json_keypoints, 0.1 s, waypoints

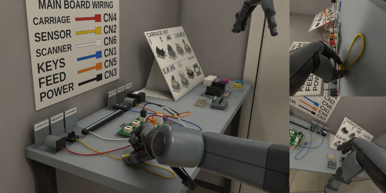R 505 12 309, 0 0 -100, 100 0 0, 96, tips 17 -13 122, 29 106 124, 6 107 125, -18 107 121. L 551 431 19, 71 27 -65, -52 83 -23, 4, tips 17 -32 124, 25 -61 125, 6 -43 75, -13 -40 67. Base. Camera 49 827 378, 72 -62 -31, -65 -76 3
{"right": {"points": [504.8, 11.7, 429.4, 446.7, 11.9, 309.4, 562.7, 11.8, 309.3], "thumb": [16.8, -12.7, 121.9], "index": [29.1, 105.9, 123.5], "middle": [5.6, 107.0, 124.6], "ring": [-18.0, 106.8, 121.1]}, "left": {"points": [465.2, 398.2, 96.4, 544.7, 440.4, 16.1, 557.0, 420.7, 21.5], "thumb": [16.7, -31.9, 123.9], "index": [24.8, -61.1, 125.3], "middle": [5.6, -43.4, 74.9], "ring": [-13.1, -40.4, 66.7]}, "base": [0.0, 0.0, 0.000]}

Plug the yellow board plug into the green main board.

{"right": {"points": [504.8, 12.1, 429.5, 446.7, 12.3, 309.5, 562.7, 12.2, 309.5]}, "left": {"points": [465.1, 398.4, 96.9, 545.4, 439.1, 16.9, 556.0, 422.2, 21.5], "thumb": [19.7, -59.5, 112.6], "index": [22.7, -34.4, 112.9], "middle": [5.6, -43.3, 71.9], "ring": [-13.1, -40.4, 63.7]}}
